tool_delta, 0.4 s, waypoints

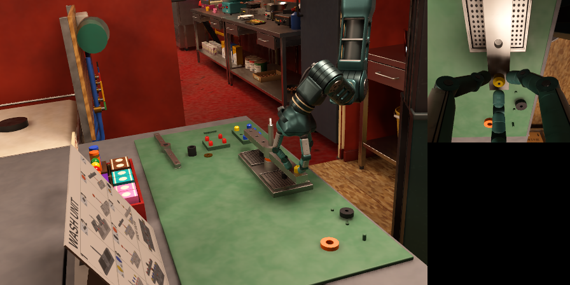R 177 497 1061, 1 100 0, 97 -1 -26, 27, tips 0 -22 152, 18 11 152, -19 11 152. Base. Camera 1487, -3 37 93, 100 9 0

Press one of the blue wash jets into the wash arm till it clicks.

R517450467500500512508t500496500i504502500m497502500 B500500500
